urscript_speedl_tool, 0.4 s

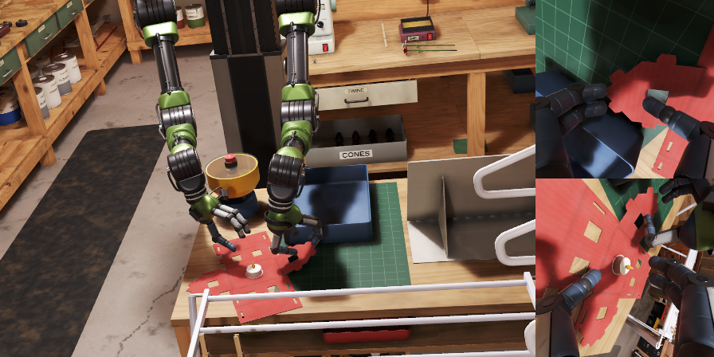R -215 1007 1537, 64 62 -45, 50 -79 -36, 60, tips 0 -39 145, 12 38 147, -12 38 147. L -42 1042 1512, 39 92 9, -89 40 -23, 39, tips 0 29 129, 12 -28 131, -12 -27 131. Base. Camera 1078, -6 48 88, 99 13 0

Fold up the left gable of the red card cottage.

speedl(in_tool([0.014, -0.003, 0.016, 0.00, 0.00, 0.00]), a=5) # right
rq_move(134) # right
set_thumb([0.000, 0.000, 0.000]) # right
set_index([0.000, 0.000, 0.000]) # right
set_middle([0.000, 0.000, 0.000]) # right
speedl(in_tool([0.002, 0.001, -0.019, 0.00, 0.00, 0.00]), a=5) # left
rq_move(166) # left
set_thumb([0.000, 0.000, 0.000]) # left
set_index([0.000, -0.003, 0.000]) # left
set_middle([0.000, -0.003, 0.000]) # left
set_base([0.000, 0.000, 0.000])
